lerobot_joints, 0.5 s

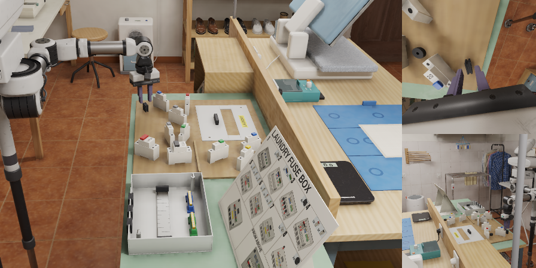R joints -96 92 90 90 88 89 74, 593 436 62, 1 1 -100, -93 -37 -1, 27. Torso joints 652. Base. Camera 618 -1263 881, 11 86 -50, 99 -10 4
{"j1.pos": -96.1, "j2.pos": 92.3, "j3.pos": 90.4, "j4.pos": 90.2, "j5.pos": 88.2, "j6.pos": 89.2, "j7.pos": 74.3, "grip.pos": 25, "t1.pos": 651.8, "forward.pos": 0.0, "left.pos": 0.0, "turn_left.pos": 0.0}

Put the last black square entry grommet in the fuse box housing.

{"j1.pos": -96.0, "j2.pos": 90.6, "j3.pos": 92.3, "j4.pos": 90.2, "j5.pos": 90.0, "j6.pos": 87.3, "j7.pos": 74.6, "grip.pos": 25, "t1.pos": 651.8, "forward.pos": 0.0, "left.pos": 0.1, "turn_left.pos": 0.0}
